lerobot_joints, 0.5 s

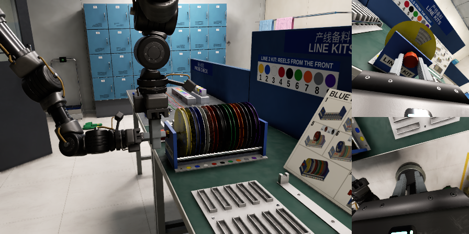R joints 90 31 -123 108 -59 -9 0, 458 -239 177, -1 0 -100, -26 -96 0, 24. L joints 32 -3 -115 39 68 -27 -87, 582 -12 98, 97 -26 -1, -22 -86 47, 36. Torso joints 925. Base. Camera 210 -798 413, 46 84 -28, 87 -49 -3
{"right_j1.pos": 90.0, "right_j2.pos": 30.7, "right_j3.pos": -122.8, "right_j4.pos": 108.0, "right_j5.pos": -58.5, "right_j6.pos": -9.1, "right_j7.pos": 0.0, "right_grip.pos": 22, "left_j1.pos": 32.4, "left_j2.pos": -3.2, "left_j3.pos": -115.3, "left_j4.pos": 38.8, "left_j5.pos": 68.0, "left_j6.pos": -26.6, "left_j7.pos": -87.2, "left_grip.pos": 33, "t1.pos": 924.9, "forward.pos": 0.0, "left.pos": 0.0, "turn_left.pos": 0.0}

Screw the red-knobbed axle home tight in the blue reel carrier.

{"right_j1.pos": 90.0, "right_j2.pos": 30.7, "right_j3.pos": -122.8, "right_j4.pos": 108.0, "right_j5.pos": -58.5, "right_j6.pos": -9.1, "right_j7.pos": -0.1, "right_grip.pos": 22, "left_j1.pos": 34.0, "left_j2.pos": -4.6, "left_j3.pos": -122.8, "left_j4.pos": 35.5, "left_j5.pos": 69.1, "left_j6.pos": -32.2, "left_j7.pos": -131.9, "left_grip.pos": 27, "t1.pos": 924.4, "forward.pos": 0.0, "left.pos": 0.0, "turn_left.pos": 0.0}
